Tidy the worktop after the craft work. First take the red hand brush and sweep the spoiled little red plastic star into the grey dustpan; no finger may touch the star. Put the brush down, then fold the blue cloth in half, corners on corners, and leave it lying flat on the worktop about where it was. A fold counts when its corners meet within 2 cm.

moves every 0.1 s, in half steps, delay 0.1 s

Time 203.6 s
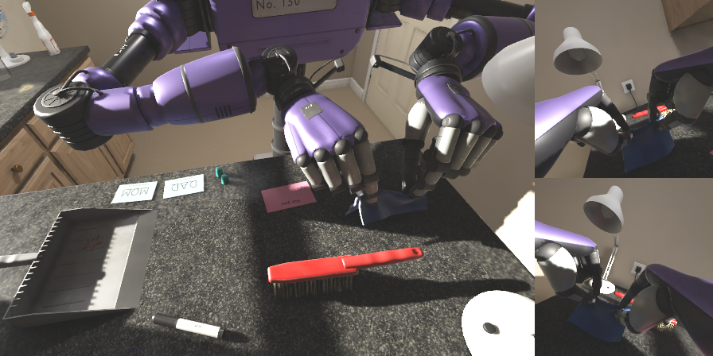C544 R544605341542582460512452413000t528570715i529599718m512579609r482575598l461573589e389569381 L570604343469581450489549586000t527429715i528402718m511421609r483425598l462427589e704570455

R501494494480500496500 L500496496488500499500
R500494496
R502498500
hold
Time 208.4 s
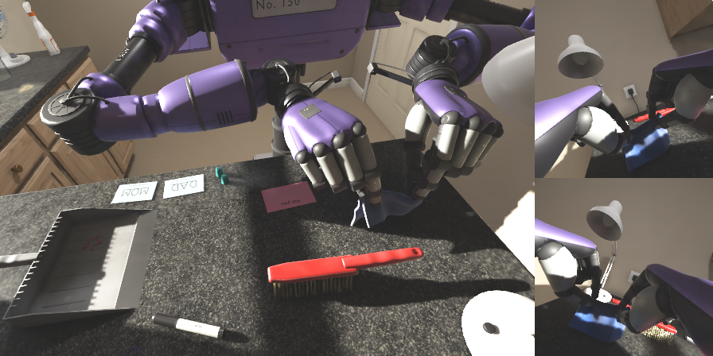C544 R545603338544575451510442420000t528571715i529599718m512579610r482575598l461573589e389574382 L571603342470577444490555583000t527430716i528402718m511421609r483425598l462427589e704574456

hold
hold
hold
hold
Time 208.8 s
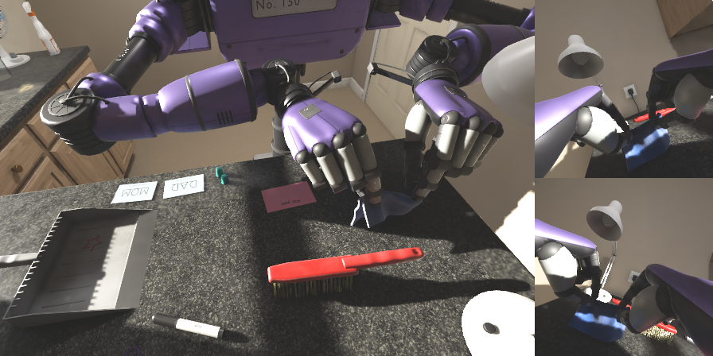C544 R545603338544575451510442420000t528571715i529599718m512579610r482575598l461573589e389574382 L571603342470577444490555583000t527430716i528402718m511421609r483425598l462427589e704574456

hold
hold
hold
hold
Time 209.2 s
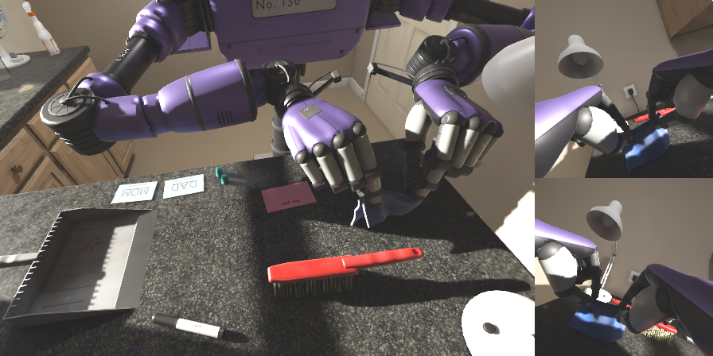C544 R545603338544575451510442420000t528571715i529599718m512579610r482575598l461573589e389574382 L571603342470577444490555583000t527430716i529402718m511421609r483425598l462427589e704574456

hold
hold
R498514516492500499500e496514504 L498512516492500499500
R494528532484500498500 L497528530484500498500
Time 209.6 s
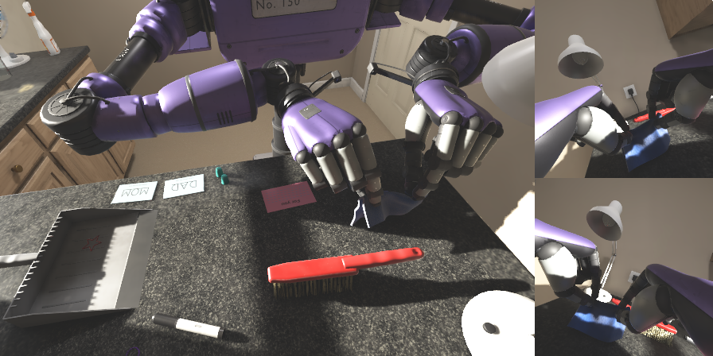C544 R545603338544575450510441420000t528571715i529599718m512579610r482575598l461573589e389574382 L571603342470577444490556582000t527430716i528402718m511421609r483425598l462427589e704574456

R493538545482500498500 L495538546482498500500e499552522
R494538550486500498500 L494538550486498500500
R496536554496500500500 L492534553496500500500
R495530558504500500500e505528507 L489534557506500501500
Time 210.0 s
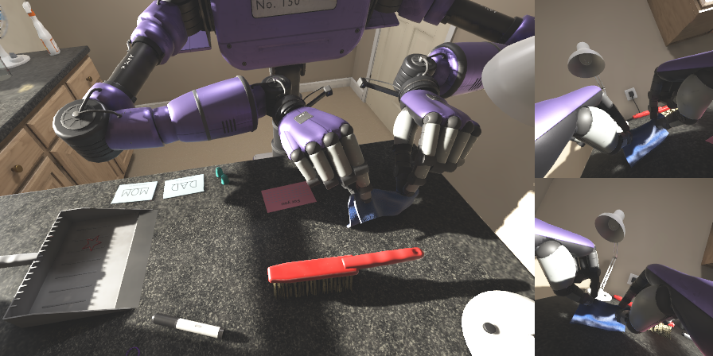C544 R543611347545569443510433427000t528571715i529600718m512579610r482575598l461573589e389582384 L570610350471571436490564576000t527430716i528402718m511421609r483425598l462427589e704582462

R495522558514500502500e506510501 L492526555514500502500
R494520556522500504500e504502498 L490522555522502501500
R496516552528500505500e504494496 L492518549528502501500
R497510548532500506500e504492496 L493512545532500502500
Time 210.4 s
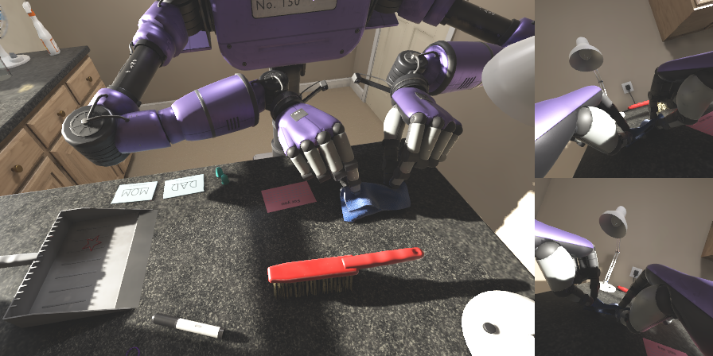C544 R542616359545574450510441420000t527571715i529599718m512579610r482575598l461573589e391586385 L568616362469576443489556582000t527430716i528402718m511421609r483425598l462427589e705585464

R496506538527500507500e502492496 L494508536528500501500
R497502530519498506500e498492498 L495504526522502501500
R498500518t500503499i500494498m500499503r500499503l501499503e496494500 L496502514t501496498i501505498m500501503r500501503l501501502
R501500508t499492501i499503500m500499507r500498506l502497509e494496501 Lt500507501i499496501m500502512r500504511l501502505
